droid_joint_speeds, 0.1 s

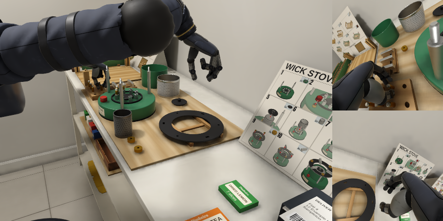R joints 108 44 -100 98 66 -87 85, 610 -241 226, -1 0 -100, 86 -51 -1, 29, tips 15 24 125, 24 69 125, 6 69 126, -10 40 66, -21 39 60. L joints 29 61 -41 130 31 -88 70, 462 282 53, 0 0 -100, -96 -29 0, 18, tips 15 -30 124, 24 -63 126, 6 -63 125, -10 -40 66, -22 -39 59. Torso joints 642. Base. Camera 103 -832 479, 49 76 -43, 85 -53 2

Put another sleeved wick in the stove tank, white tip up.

[0.00, 0.00, 0.00, 0.00, 0.00, 0.00, 0.00, 0.70, 0.000, 0.000, 0.000, 0.000, 0.000, 0.000, 0.000, 0.000, 0.000, 0.000, 0.000, 0.000, 0.000, 0.000, 0.000, 0.00, 0.00, 0.00, 0.00, 0.00, 0.00, 0.00, 0.92, 0.000, 0.000, 0.000, 0.000, 0.000, 0.000, 0.000, 0.000, 0.000, 0.000, 0.000, 0.000, 0.000, 0.000, 0.000, 0.000, 0.000, 0.000, 0.00]
